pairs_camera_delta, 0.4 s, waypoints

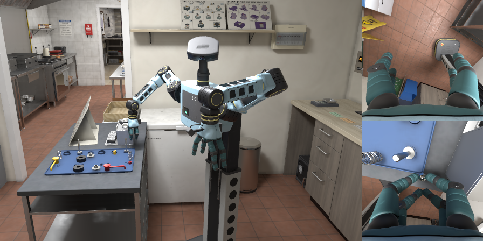R -317 113 1995, -2 95 31, -32 -30 90, 13, tips 19 -15 130, 19 15 131, -19 7 131, -19 -7 131. L 96 132 1054, -1 95 31, -50 -27 82, 112, tips 19 66 131, 19 -66 131, -19 -66 131, -19 66 131. Base. Camera 820, 1 -95 -31

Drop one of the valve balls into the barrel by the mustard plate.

R: position x=-39 y=-92 z=+54 rotation rx=+0.2 ry=-35.2 rz=-11.8 grip=-3 thumb thumb_x=+0 thumb_y=+2 thumb_z=-1 index index_x=+0 index_y=-2 index_z=-1 middle middle_x=+0 middle_y=-3 middle_z=-1 ring ring_x=+0 ring_y=+2 ring_z=-1 | L: position x=+0 y=+0 z=+0 | base forward=+0 left=+0 turn_left=+0.0
